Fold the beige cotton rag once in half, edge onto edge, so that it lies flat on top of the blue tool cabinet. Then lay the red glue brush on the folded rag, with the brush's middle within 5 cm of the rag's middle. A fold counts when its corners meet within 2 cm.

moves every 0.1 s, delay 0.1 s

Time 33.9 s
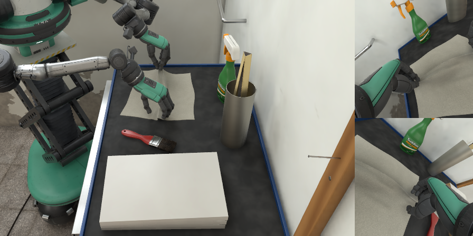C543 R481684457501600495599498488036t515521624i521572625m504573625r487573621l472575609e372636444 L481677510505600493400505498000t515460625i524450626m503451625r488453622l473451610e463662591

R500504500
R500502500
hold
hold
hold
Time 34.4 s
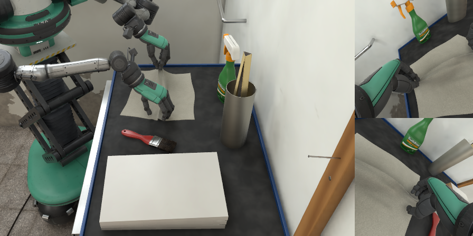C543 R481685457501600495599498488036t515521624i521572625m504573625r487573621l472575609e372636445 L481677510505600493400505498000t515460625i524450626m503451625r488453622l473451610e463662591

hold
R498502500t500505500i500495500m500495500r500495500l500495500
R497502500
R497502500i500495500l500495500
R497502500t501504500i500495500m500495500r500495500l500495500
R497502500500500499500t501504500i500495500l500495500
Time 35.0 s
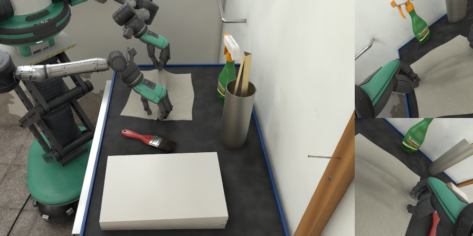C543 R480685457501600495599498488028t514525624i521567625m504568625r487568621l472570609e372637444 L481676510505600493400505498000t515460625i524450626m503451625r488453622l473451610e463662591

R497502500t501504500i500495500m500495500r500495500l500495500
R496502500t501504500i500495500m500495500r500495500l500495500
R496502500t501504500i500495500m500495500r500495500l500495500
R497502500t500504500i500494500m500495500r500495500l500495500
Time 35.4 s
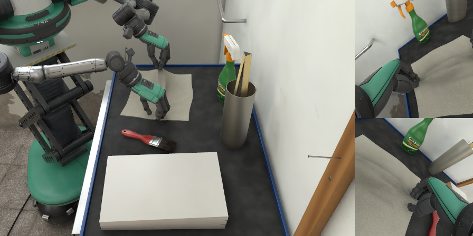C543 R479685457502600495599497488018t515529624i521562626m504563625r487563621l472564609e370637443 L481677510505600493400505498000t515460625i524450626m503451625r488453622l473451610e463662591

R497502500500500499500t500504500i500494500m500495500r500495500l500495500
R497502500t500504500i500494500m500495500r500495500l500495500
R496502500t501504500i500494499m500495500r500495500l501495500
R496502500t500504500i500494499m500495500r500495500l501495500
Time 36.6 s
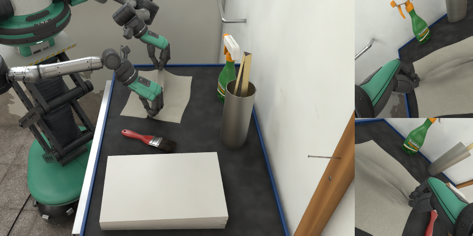C543 R477681457503600495600497491000t515537625i522551626m504550625r487547622l472549609e368636441 L481677509505600493400505498000t515460625i524450626m503451625r488453622l473451610e463662591

R500484499500496500500
R500491499
R500497499
R500499500
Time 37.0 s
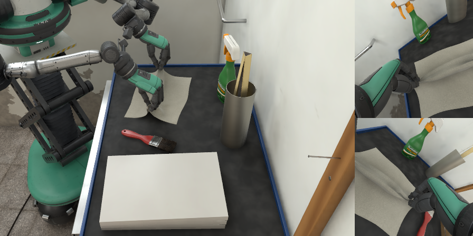C543 R477675457503600495600497496000t516537625i523550625m505549625r487547622l472549609e368633440 L481676510506600493400506498000t515460625i524450626m503451625r488453622l473451610e463662591

hold
Rm500496498
hold
L499501500501502500500
Rm500496498 L497504500501505498500
L495508500502508497500
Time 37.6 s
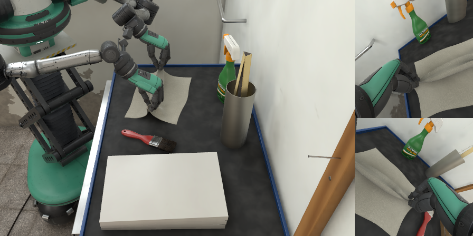C543 R477675457503600495600497496000t516537625i523550625m504548625r487547622l472549609e368633440 L481677509506600493400506499000t515460625i524450626m503451625r488453622l473451610e463661591

L494512499502509496500
L494514499502509495500i496510496
L493514500501508496500
L494512500501506498500
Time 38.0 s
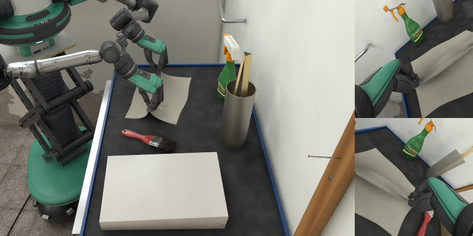C543 R477675457503600495600497496000t516537625i523550625m504548625r487547622l472549609e368633440 L479682509511599495401511512000t515460625i523450626m503451625r488453622l473451610e462661596

L494510500501504499500
L496506499500502499500i499511496
hold
L499502500
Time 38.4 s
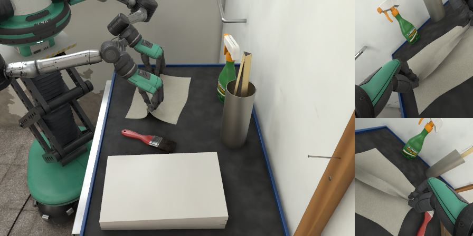C543 R477675457503600495600497496000t516537625i523550625m504548625r487547622l472549609e368633440 L477686509513599495403514518000t514460625i521450626m503451625r488453622l473451610e461661598

hold
hold
L503499500
L506497500
L509497499
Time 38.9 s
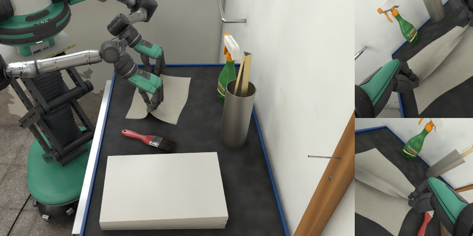C543 R477675457503600495600497496000t516537625i523550625m504548625r487547622l472549609e368633440 L477685509513599495403514519000t514460625i522450625m503451625r488453622l473451610e461661598

L511498499
L511499499
L511500499
L510500499
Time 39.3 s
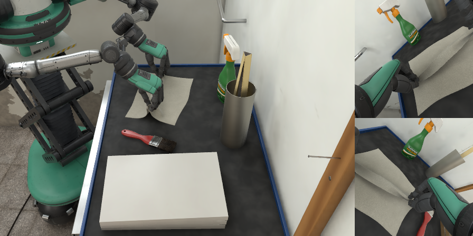C543 R477675457503600495600497496000t516537625i523550625m504548625r487547622l472549609e368633440 L482685509513599495403514519000t514460625i522450625m503451625r488453622l473451610e462660598

L509500499
L506499499
L502499500
hold
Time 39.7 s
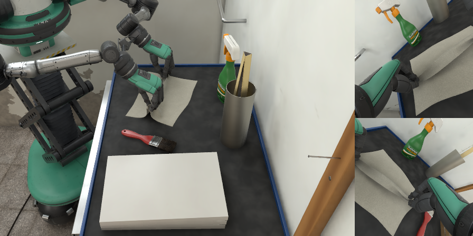C543 R477675457503600495600497496000t516537625i523550625m504548625r487547622l472549609e368633440 L485685508513599495403514519000t514460625i522450625m503451625r488453622l473451610e462660598

hold
L498499501499500498500t502483494m501504498l499500500
L497499501498501496500t501495498i500498500m500493501r499490502l497491502
L497499501497501497500t500518501i500474503m500475502r499476502l496474503
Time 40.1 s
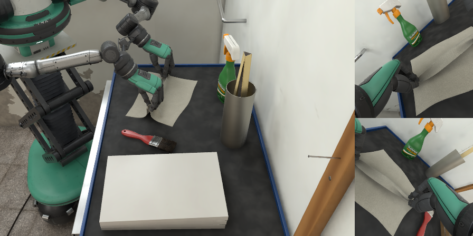C543 R477675457503600495600497496000t516537625i523550625m504548625r487547622l472549609e368633440 L485685508515599494403516518000t514460625i522450625m504451625r487453622l472451610e462660599

L497500501497500498500t501534500i500461501m500464501r497458500l499464500
L497501502498500499500t501535499m501472499r500470499l503471498
L497501501498501500500i499480497m501483498r502484498l503482496
L498504501t500515498i499492497m500491499r502493498l502491497
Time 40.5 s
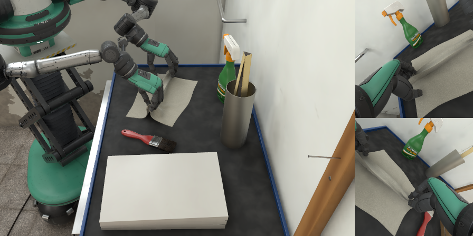C543 R477675457503600495600497496000t516537625i523550625m504548625r487547622l472549609e368633440 L484684509518598490404519519058t515489625i522415627m504417626r486414623l471414610e461659601

L499505501t500511499
L498505500t499510499m500497500
L496504500t499510499
L494504499t499509499
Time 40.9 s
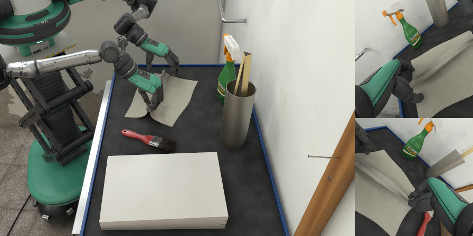C543 R477675457503600495600497496000t516537625i523550625m504548625r487547622l472549609e368633440 L484684509517598489404519519070t515495624i521410625m504410626r487409622l473411609e461659602

L494504499500500499500
L493504499l500497499
L493504500t500505500
L493504500t500504500
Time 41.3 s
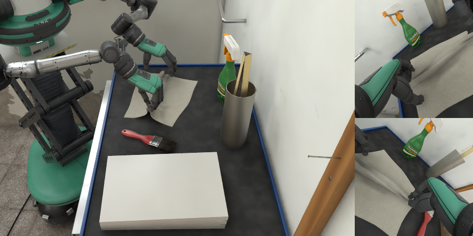C543 R477675457503600495600497496000t516537625i523550625m504548625r487547622l472549609e368633440 L481684508517598489404519519074t514499624i521410625m504410626r487409622l473409609e461660602

L493503499
L493503499500500499500t501503500
L493503499t501502500
L493503500t501501500
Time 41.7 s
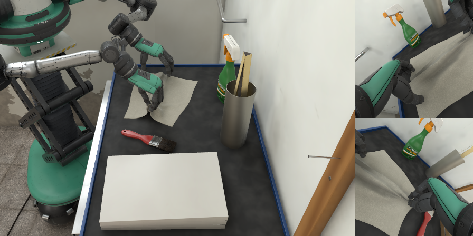C543 R477675457503600495600497496000t516537625i523550625m504548625r487547622l472549609e368633440 L479684508518598489404520519075t514500624i521410625m504410626r487409622l473408608e461661601

L493503499t501501500
L495502499500500499500
L497501499
L501498499502500501500t501501500
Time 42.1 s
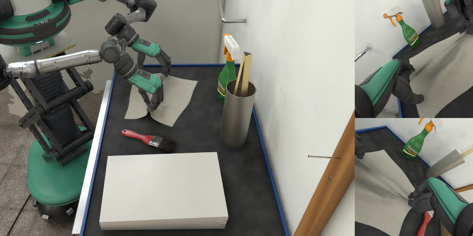C543 R477675457503600495600497496000t516537625i523550625m504548625r487547622l472549609e368633440 L476684508518598489404520519073t515498624i521410625m504410626r487409622l473408608e460662600

L505494499503500503500e505496494
L512492499504501506500t500499500e507492495
L518492500505502509500t500498500
L519494501504502510500
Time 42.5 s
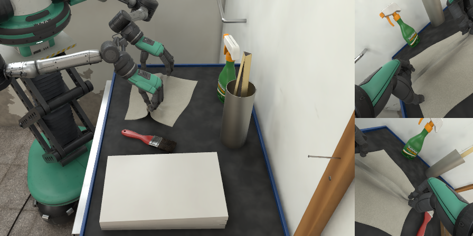C543 R477675457503600495600497496000t516537625i523550625m504548625r487547622l472549609e368633440 L480682508511599494403512520074t515499624i521410625m504410626r487409622l473408608e462660598

L516497501503502508500
L509499500502501505500
hold
hold
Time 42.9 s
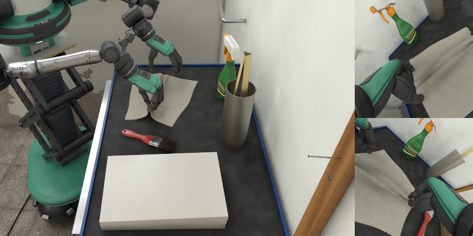C543 R477675457503600495600497496000t516537625i523550625m504548625r487547622l472549609e368633440 L485681508500600498403501523072t515497624i521410625m504410626r487409622l473408608e463658596

hold
L500500500t500493500i500507500m500505500r500506500l500505501
Lt500487500i500512500m500511500r500511500l500511501
Lt500487500i500512500m500512500r500512500l500512501
